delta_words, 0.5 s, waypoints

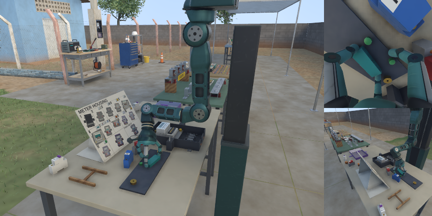R -75 623 975, 0 100 0, 7 0 100, 87, tips 0 -60 153, 33 19 151, -51 29 153. Base. Camera 646, 0 34 94, 100 0 0

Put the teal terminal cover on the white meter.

R right 18 up 36 away 38 tipaway 3 cw 20 tipright 1 close 19t500513499i505503501m513491499 B500500500
